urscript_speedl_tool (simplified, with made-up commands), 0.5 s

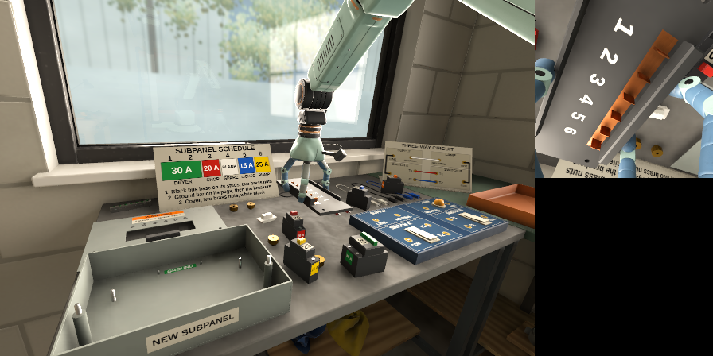R 111 231 634, -1 100 0, -92 0 -38, 99, tips 0 -75 145, 39 29 147, -40 29 148. Base. Camera 330, 1 30 95, 100 -5 0

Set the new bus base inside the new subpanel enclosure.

speedl(in_tool([0.144, 0.205, -0.022, 0.00, -0.02, 1.36]), a=5)
rq_move(111)
set_thumb([0.000, 0.000, 0.000])
set_index([-0.023, 0.020, -0.001])
set_middle([0.032, 0.007, -0.006])
set_base([0.000, 0.000, 0.000])
